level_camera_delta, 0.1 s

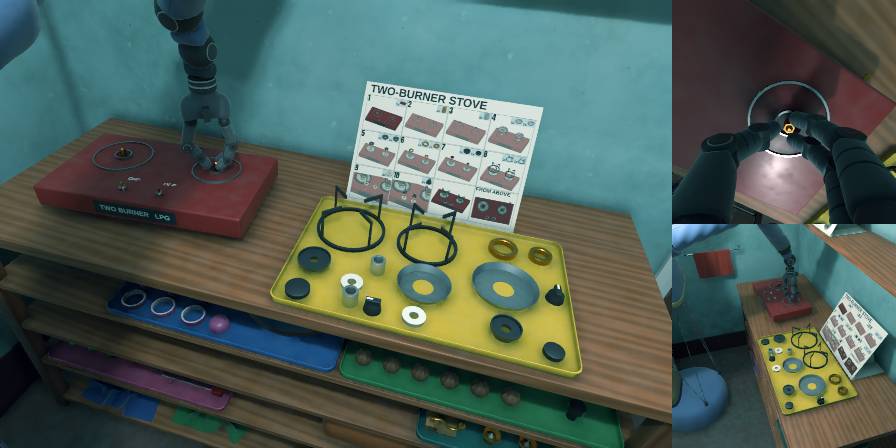R -273 571 965, 0 100 -1, 96 0 26, 9, tips 0 -16 177, 15 16 178, -15 15 178. Base. Camera 677, 3 61 79, 100 -5 0

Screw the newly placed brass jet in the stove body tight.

R500500500500500500493t500505500i500500500m500495500 B500500500
